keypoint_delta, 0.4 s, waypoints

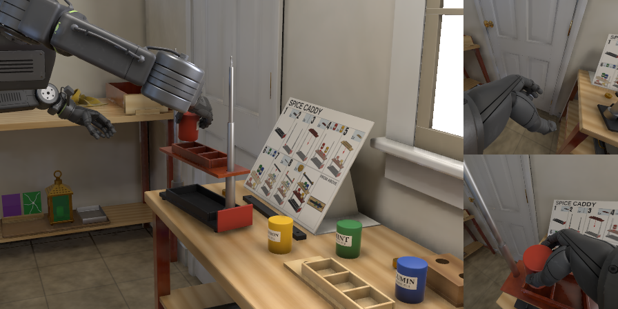R -109 287 1527, -37 71 60, 85 0 53, 48, tips 13 8 105, 17 68 106, 3 69 106, -11 64 102, -23 63 92. L -382 372 1732, 63 71 -32, -45 0 -89, 59, tips 12 -5 105, 18 -77 106, 3 -77 105, -10 -77 102, -22 -75 92. Base. Camera 526, 0 24 97, 100 -1 0

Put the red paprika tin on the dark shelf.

R500503501512500508486500492t501526495i499488498m500491498r500497500 L500500500500500500500500500l499497499 B500500500
